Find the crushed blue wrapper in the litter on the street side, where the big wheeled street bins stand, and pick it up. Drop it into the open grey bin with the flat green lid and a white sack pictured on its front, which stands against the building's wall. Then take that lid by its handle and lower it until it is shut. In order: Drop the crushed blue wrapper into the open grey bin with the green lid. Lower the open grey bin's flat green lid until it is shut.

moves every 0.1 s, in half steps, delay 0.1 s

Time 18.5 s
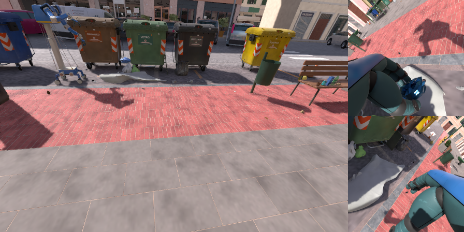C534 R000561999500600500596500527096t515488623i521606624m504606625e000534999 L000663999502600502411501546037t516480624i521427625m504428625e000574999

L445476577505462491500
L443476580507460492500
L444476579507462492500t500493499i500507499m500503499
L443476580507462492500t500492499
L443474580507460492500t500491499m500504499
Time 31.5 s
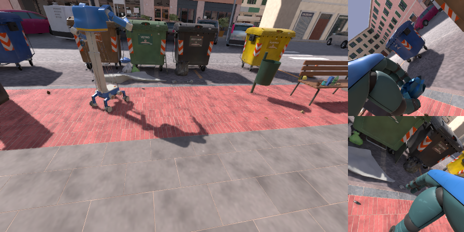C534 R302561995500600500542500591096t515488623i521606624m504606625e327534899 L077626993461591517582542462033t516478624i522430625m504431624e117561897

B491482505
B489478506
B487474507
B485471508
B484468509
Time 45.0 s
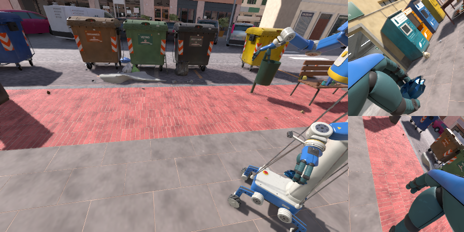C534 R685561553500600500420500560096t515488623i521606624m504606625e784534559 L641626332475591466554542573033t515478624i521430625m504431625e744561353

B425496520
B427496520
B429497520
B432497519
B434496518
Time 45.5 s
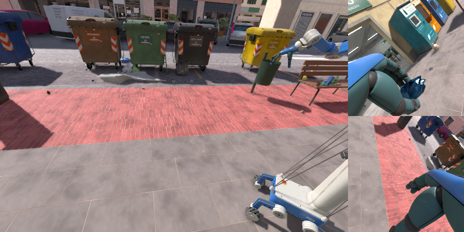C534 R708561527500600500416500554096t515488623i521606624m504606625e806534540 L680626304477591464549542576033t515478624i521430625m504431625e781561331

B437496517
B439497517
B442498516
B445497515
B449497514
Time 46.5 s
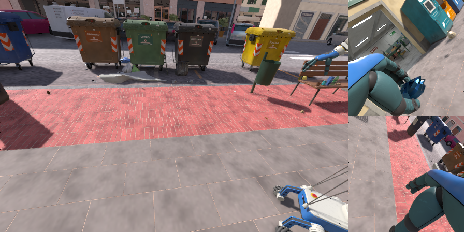C534 R743561495500600500411500545096t515488623i521606624m504606625e838534518 L737626269481591462541542581033t515478624i521430625m504431625e832561308

B473499507
B477499506
B481500505
B486500504
B491500503
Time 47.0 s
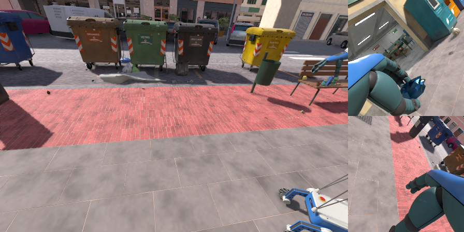C534 R752561487500600500410500543096t515488623i521606624m504606625e847534512 L751625262481591462539542582033t515478624i521430625m504431625e846561302

B495499501
B498500501
B497502501
B493505502
B488507504
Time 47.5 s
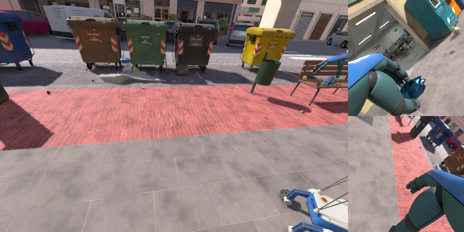C534 R753562486500600499410500543096t515488623i521606624m504606625e849534510 L754625260482590461539543582033t515478624i521430625m504431625e850561300

B484509505
B481511506
B477513507
B473515509
B470516510
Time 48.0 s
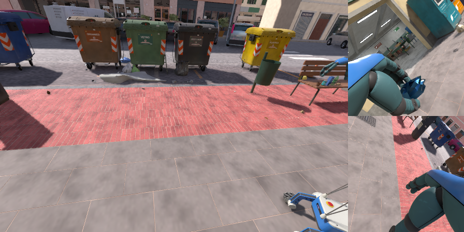C534 R757561475500600500409500541096t515488623i521606624m504606625e851534502 L763625249483591461537542583033t515478624i521430625m504431625e857561292

B467519511
B463521512
B459523514
B456524515
B453526516
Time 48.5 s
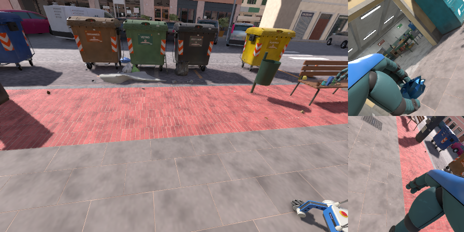C534 R765561454500600499407500537096t515488623i521606624m504606625e858534486 L781625229485590460533543584033t515478624i521430625m504431625e872561276

B451527516
B448529517
B446530518
B443531519
B440532519
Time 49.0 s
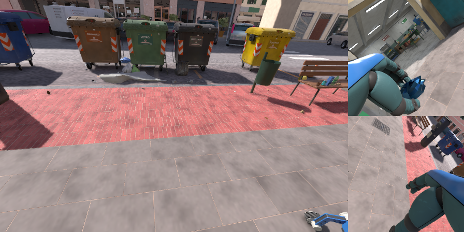C534 R780561420500600500405500530096t515488623i521606624m504606625e872534457 L811625197487591460527542586033t515478624i521430625m504431625e902561249

B439534520
B437535521
B435536521
B434536521
B433537522
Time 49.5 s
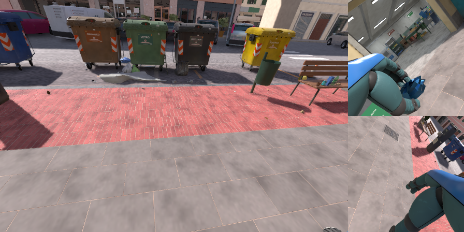C534 R798561388500600500403500524096t515488623i521606624m504606625e885534435 L844625168490591459522542588033t515478624i521430625m504431625e927561229

B432537523
B431537523
B431538523
B430538523
B429539523
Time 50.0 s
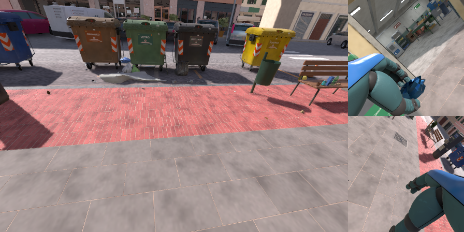C534 R824561348500600500401500515096t515488623i521606624m504606625e909534399 L890625133494591458514542590033t515478624i521430625m504431625e971561199

B430538523
B431538523
B431537523
B432537522
B434536521
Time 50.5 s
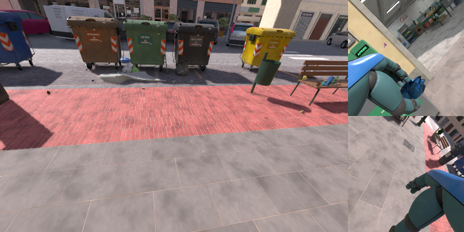C534 R849561316500600500400500508096t515488623i521606624m504606625e927534377 L931626106497591458507542590033t515478624i521430625m504431625e999561181

B435536521
B436535521
B437534521
B440533520
B442533519
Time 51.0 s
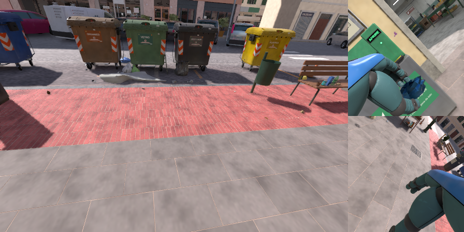C534 R879561284500600500400500499096t515488623i521606624m504606625e955534348 L978626081500591458499542591033t515478624i521430625m504431625e999561160

B444531518
B446530518
B448528517
B452527516
B455525515
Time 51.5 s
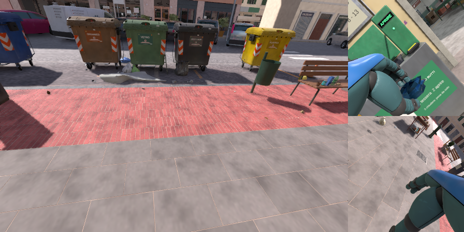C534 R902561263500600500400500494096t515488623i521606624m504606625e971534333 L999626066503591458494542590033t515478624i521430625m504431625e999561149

B458524514
B461521513
B464520512
B468518511
B472516509
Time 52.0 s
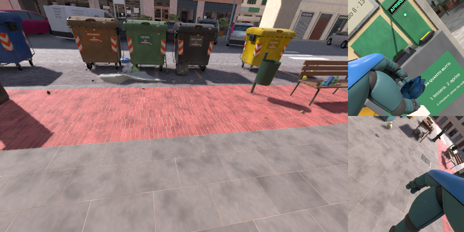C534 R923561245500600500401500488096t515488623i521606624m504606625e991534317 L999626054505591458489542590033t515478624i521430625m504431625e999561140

B475514508
B478512507
B482510506
B486508505
B490506503
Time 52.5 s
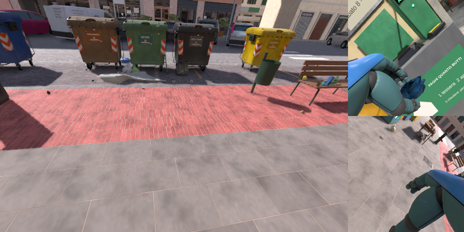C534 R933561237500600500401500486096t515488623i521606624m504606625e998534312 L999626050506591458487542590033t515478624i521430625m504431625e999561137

Lt502494499m500502500 B494503502
hold
hold
hold
B500502500
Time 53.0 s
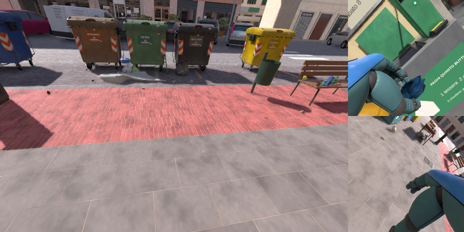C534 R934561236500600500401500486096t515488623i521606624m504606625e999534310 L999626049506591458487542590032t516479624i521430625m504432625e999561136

B499506500
B498513500
B497520501
Lt499494499 B497526501
B496531501
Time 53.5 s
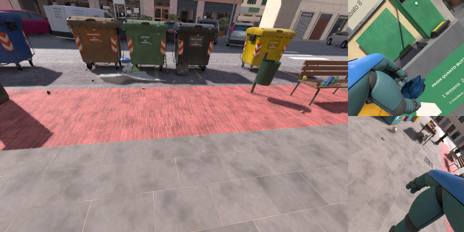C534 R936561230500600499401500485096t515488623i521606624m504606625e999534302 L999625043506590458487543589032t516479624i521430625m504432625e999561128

B495537501
B494543501
B494548501
B493553501
B493558502
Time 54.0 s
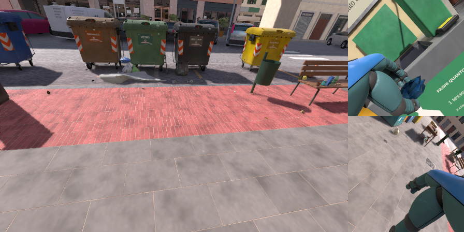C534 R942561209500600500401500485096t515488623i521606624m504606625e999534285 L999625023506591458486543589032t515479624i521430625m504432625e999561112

B492563502
B492566502
B491569502
B491571502
B490573502
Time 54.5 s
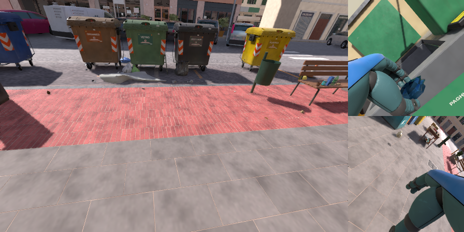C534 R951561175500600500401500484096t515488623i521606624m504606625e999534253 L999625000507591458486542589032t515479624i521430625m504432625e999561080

B490575502
B490576502
B490576502
B490576502
B490575502
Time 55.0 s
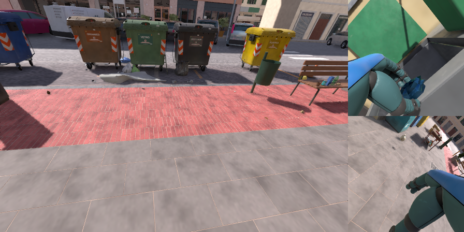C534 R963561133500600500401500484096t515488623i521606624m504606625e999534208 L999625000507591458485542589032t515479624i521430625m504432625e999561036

B491575502
B491573502
B491570502
B491568502
B492563502
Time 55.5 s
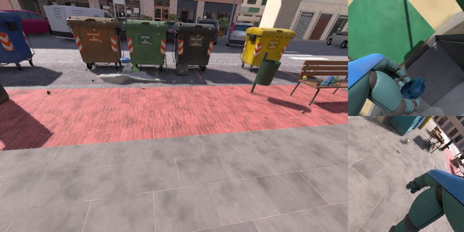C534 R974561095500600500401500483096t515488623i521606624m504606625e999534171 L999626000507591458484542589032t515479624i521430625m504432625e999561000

B492560502
B493556502
B493551501
B494546501
B495540501
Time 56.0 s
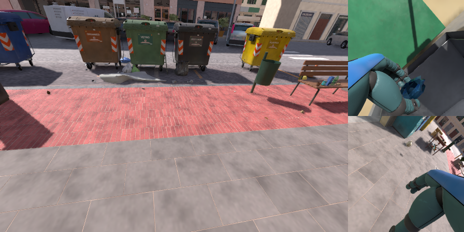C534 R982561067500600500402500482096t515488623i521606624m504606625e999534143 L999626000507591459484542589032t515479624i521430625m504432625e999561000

B496534501
B496528501
B497522501
B498516500
B499510500
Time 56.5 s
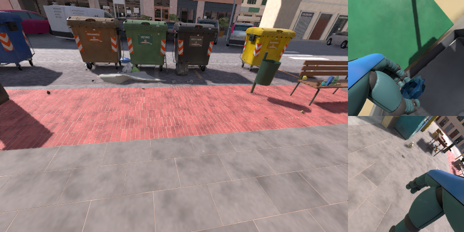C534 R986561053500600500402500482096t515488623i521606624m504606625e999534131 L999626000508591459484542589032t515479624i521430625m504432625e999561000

hold
hold
hold
hold
hold
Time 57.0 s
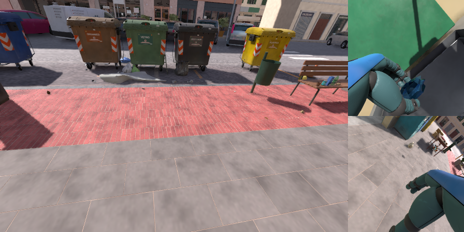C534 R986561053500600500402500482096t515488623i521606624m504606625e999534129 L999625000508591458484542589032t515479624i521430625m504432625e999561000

hold
Lt501494499i500505499
Lt501497501i500499500m500500499
Lt500513502i501483500m500491500
Lt500535498i500462495m500464497
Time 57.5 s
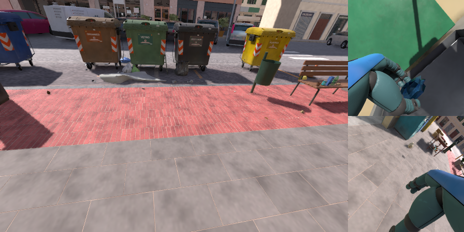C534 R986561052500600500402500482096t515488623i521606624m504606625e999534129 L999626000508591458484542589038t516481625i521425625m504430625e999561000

Lt500549487i500448484m500447489
Lt501541484m500452484
Lt499524485
Lt499511491i500491494m500489493
Lm500496497
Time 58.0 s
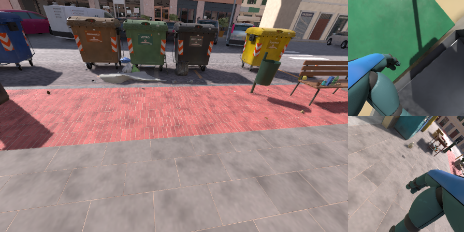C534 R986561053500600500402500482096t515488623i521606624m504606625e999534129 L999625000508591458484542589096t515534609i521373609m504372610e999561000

Lt500503497
Li500499499
hold
L502490497t500494506i500511509m500509508
L505472487502500501500t500488509i500513510m500512510
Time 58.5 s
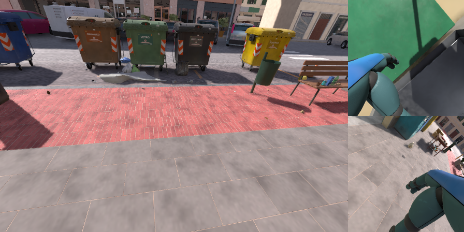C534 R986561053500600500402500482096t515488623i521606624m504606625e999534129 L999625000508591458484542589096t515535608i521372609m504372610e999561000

L508448475504500500500t500489508i500514510m500512509
L510430467506500501500t500491506i500514509m500513509
L513414459506500501500t500494503i500512507m500512507e529466459
L516402449508500502500t500496503i500513506m500512506e533456448
L515392446508500502500t500496502i500513503m500513502e531452439
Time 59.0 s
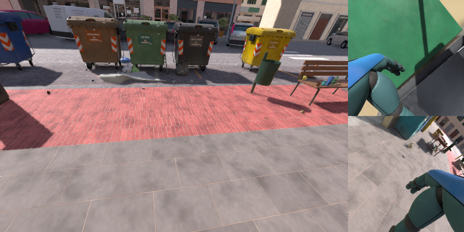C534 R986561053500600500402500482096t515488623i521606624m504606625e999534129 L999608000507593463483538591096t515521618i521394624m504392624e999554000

L516388445509500501500t500495503i500510502m500512501e527450439
L514388445509500501500t500492504i500505500m500511500e522448439
L514390445510500503500t500488505i500504500m500505500e518446438
L514390445510500503500t500488503m500504500
L515388446509500501500t500489502i500503500e501470452
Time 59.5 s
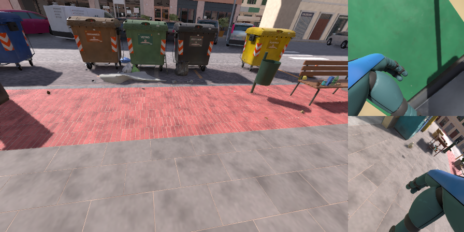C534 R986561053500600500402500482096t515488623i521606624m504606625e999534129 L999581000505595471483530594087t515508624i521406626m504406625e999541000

L514388448509500501500t500494500e492476454
L514388448508500502500t500495500e484480451
L515390446508500502500t500499500e479482446
L515390446508500502500t500493501i500505500m500503500e477474440
L515390446509500501500t500498500i500501500m500501500
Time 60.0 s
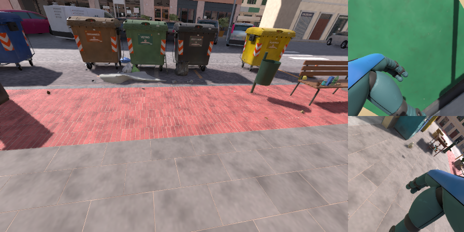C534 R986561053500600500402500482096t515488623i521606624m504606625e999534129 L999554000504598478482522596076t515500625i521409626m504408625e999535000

L515388446509498501500t500492500i500504500m500502500
L515388446508498502500t500501499i500497500m500498500
L517388447508500502500
L516388449506500501500e473428443
L516386449507500500500
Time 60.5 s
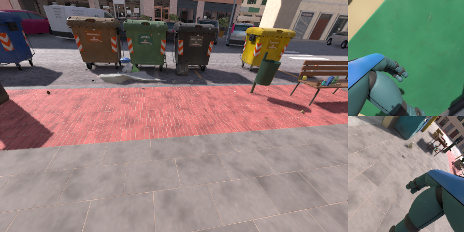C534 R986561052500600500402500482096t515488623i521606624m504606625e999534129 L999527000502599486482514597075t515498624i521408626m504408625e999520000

L515386446509500501500
L515388446508500502500
L516394442506500501500
L517402431504500500500e432424450
L520420423504498500500e420422455
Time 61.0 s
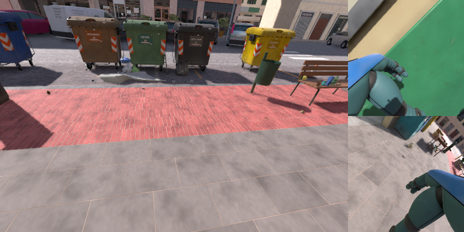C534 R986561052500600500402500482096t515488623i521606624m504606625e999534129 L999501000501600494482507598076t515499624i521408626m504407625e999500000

L520442423
L518462430
L517476440
L514484457
L512492479
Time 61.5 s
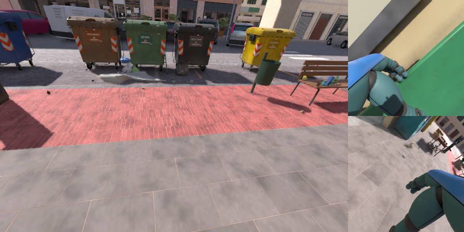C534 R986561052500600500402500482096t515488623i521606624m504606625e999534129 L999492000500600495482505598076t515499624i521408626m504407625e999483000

hold
L505498503498500499500
hold
L503498502
L503512488496500500500
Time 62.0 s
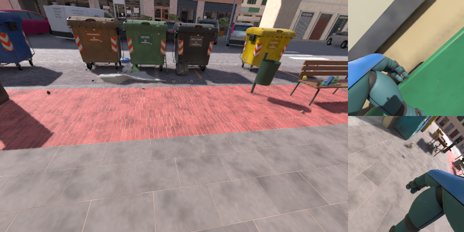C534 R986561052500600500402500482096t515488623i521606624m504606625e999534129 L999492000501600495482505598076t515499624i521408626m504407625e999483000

L503528472489500498500
L502538473
L502540485498500499500
L504538498503500502500
L505536503506500501500
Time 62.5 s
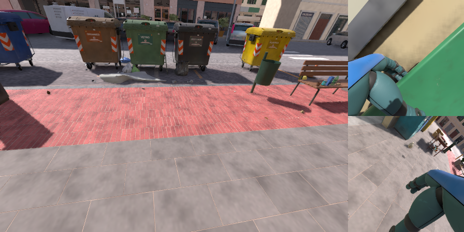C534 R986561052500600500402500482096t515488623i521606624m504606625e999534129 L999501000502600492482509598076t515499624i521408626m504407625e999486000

L503536506508500502500
L500532507
L502520513506500501500
L499504521508500502500
L497496537508500502500
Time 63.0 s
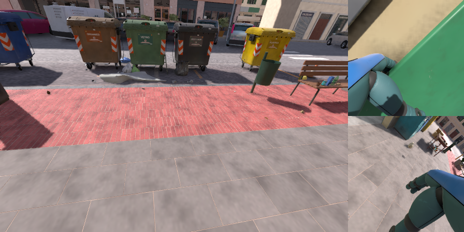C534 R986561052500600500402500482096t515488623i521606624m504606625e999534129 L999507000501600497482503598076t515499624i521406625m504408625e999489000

L492496558506502501500i500502500e555534516
L491496578504500500500e574544525
L489496593504500500500
L486500603i500501500
L483504608t500503500i500498500m500498500
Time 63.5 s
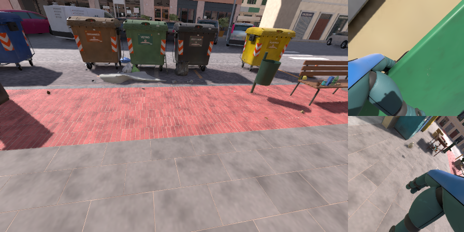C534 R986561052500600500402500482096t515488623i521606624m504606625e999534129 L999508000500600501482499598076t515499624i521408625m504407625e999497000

L481508612499500502500i500497500
L482510610m500498500e549552538
L483512604499500502500t500505500i500495500m500493500e539538532
L485512593500500500500t500502500i500497500m500495500
L490510573t500505500i500495500m500490499
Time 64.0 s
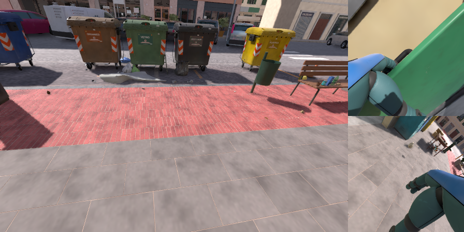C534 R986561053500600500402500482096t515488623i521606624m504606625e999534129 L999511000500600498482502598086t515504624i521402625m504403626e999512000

L492508553m500491499
L496504530m500491499
L498502511m500493499
hold
Lm501496499
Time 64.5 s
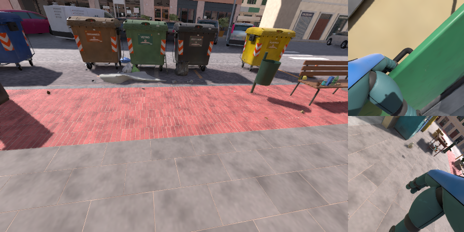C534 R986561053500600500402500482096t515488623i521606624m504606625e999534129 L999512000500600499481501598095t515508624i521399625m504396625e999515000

hold
Lm501498499
L501498491 B500499500
L500498488 B499498500
L498498487m500498500 B498496500
L499496486 B498495500
L498496483m500499500 B497494500
L497496482 B497493500
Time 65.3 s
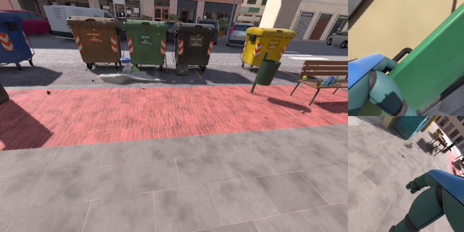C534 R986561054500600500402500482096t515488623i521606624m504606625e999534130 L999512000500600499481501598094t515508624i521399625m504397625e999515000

L496498479 B496491500
L497498477 B496490500
L495496476m500499499 B495489500
L496496475 B495489500
L494496471 B494488500
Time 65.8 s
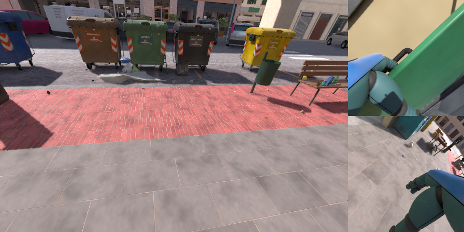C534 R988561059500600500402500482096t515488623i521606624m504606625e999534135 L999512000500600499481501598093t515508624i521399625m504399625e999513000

L495496469 B494487500
L495498469m501497500 B493486501
L493498468m501496500 B493485501
L493498468 B493485500
L494498466 B493485500
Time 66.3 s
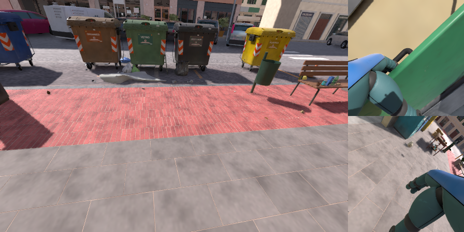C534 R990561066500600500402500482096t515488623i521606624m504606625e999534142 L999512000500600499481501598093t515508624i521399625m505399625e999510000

L494498464 B493484500
L494498464 B493484500
L494498464e482480487 B493484500
L493498465m500497499e484478488 B492484500
L494498464 B492484500
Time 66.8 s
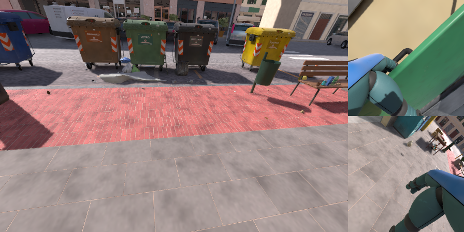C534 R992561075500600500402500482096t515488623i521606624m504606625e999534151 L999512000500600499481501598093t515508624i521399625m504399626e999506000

L493498465 B493484500
L494496466 B493485500
L494498466 B493485500
L493498468 B493486500
L495498469 B494486501
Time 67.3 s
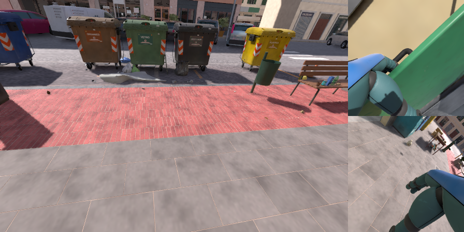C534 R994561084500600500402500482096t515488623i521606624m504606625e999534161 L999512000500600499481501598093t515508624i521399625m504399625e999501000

L496498472 B494487501
L496498472m499497500 B495488500
L496498475 B495489500
L498498476m499498500 B495490500
L499498478 B496491500
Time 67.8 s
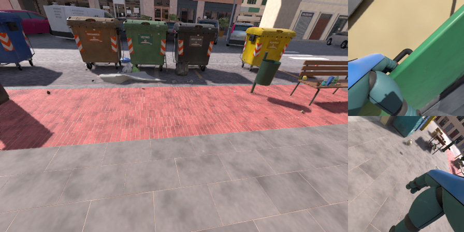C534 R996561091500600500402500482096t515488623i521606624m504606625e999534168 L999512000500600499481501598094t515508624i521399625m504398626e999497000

L499498481m500498499 B497492500
L500498484500502500500 B497493500
L498498487 B497494500
L501498491 B498496500
L502498492 B499497500
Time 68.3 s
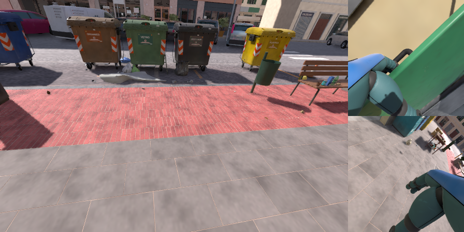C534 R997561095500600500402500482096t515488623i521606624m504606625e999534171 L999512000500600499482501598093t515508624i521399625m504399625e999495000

L501500494
hold
Lm501496499
L504500498500500500500
hold
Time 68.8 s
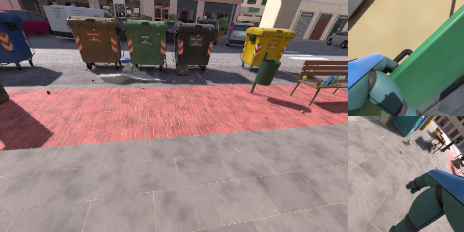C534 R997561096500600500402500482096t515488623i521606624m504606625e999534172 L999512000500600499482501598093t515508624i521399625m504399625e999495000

hold
Lm501496500
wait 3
L500504516500500500500t500502500i500498500m501495499
L495510536t500505499i500495499m501491499
L493516556i500495499m500491499
L492520569498500499500t500504499i500496499m500491498
